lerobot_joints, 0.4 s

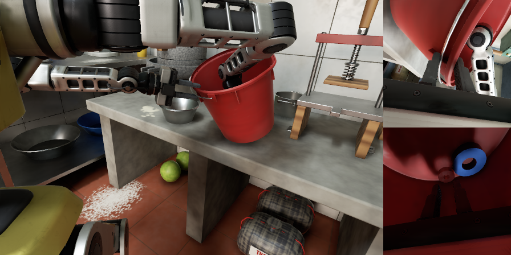R joints 93 80 -121 85 78 -75 -141, 334 -572 67, -19 -27 -95, -47 -82 32, 22. L joints 60 -22 -91 65 -139 9 -72, 332 -395 207, 10 -98 -19, -1 -19 98, 26. Torso joints 271. Camera -351 -269 395, 90 -16 -42, -16 -99 3
{"right_j1.pos": 92.6, "right_j2.pos": 80.3, "right_j3.pos": -120.6, "right_j4.pos": 84.7, "right_j5.pos": 78.1, "right_j6.pos": -74.8, "right_j7.pos": -141.1, "right_grip.pos": 20, "left_j1.pos": 59.6, "left_j2.pos": -21.5, "left_j3.pos": -90.6, "left_j4.pos": 65.1, "left_j5.pos": -138.9, "left_j6.pos": 9.3, "left_j7.pos": -72.5, "left_grip.pos": 23, "t1.pos": 270.8}

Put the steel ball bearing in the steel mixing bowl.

{"right_j1.pos": 89.7, "right_j2.pos": 79.1, "right_j3.pos": -121.1, "right_j4.pos": 81.7, "right_j5.pos": 79.6, "right_j6.pos": -70.2, "right_j7.pos": -142.6, "right_grip.pos": 23, "left_j1.pos": 59.5, "left_j2.pos": -21.7, "left_j3.pos": -90.8, "left_j4.pos": 64.8, "left_j5.pos": -138.9, "left_j6.pos": 8.7, "left_j7.pos": -72.6, "left_grip.pos": 21, "t1.pos": 270.8}
